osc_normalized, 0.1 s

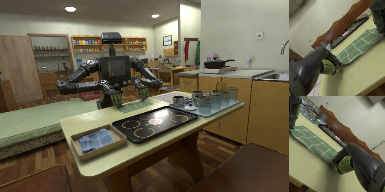R 466 -138 27, 42 8 -90, 88 20 43, 0, tips 16 34 123, 22 47 125, 5 45 124, -13 47 122, -28 49 110. L 447 62 27, 41 -2 -91, -91 6 -41, 0, tips 16 -37 126, 23 -49 125, 4 -46 126, -12 -47 121, -28 -49 109. Base. Camera 1466 -481 328, -85 47 -23, 49 87 -7

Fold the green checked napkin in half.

[0.007, 0.001, 0.000, 0.000, 0.000, 0.000, 1.00, -0.004, -0.034, 0.014, 0.003, 0.045, 0.016, -0.004, 0.040, 0.010, 0.000, 0.027, 0.000, -0.005, 0.026, 0.003, 0.007, 0.001, 0.001, 0.000, 0.000, 0.000, 1.00, -0.003, 0.045, 0.016, 0.003, -0.041, 0.013, -0.005, -0.042, 0.009, -0.003, -0.030, 0.001, -0.004, -0.020, 0.000, 0.000, 0.000, 0.000]
